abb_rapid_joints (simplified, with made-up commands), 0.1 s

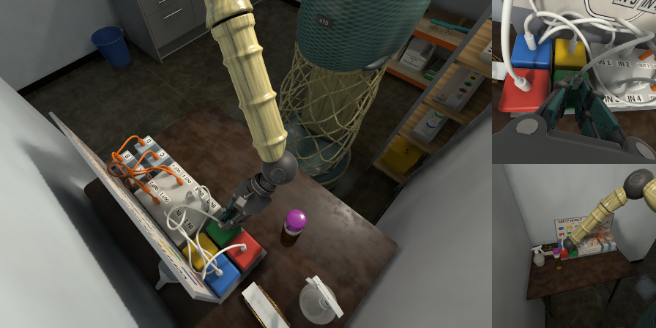R joints 114 -11 37 89 74 55 -52, 835 136 112, 64 -24 -73, -34 -94 1, 15. Torso joints 661. Base. Camera 951 336 801, -36 -35 -86, -65 76 -4
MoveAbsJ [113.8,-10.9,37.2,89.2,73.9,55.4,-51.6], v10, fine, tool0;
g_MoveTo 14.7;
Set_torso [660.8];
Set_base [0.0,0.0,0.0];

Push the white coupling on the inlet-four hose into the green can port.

MoveAbsJ [113.6,-10.0,38.0,88.9,75.8,54.7,-54.0], v40, fine, tool0;
g_MoveTo 0.0;
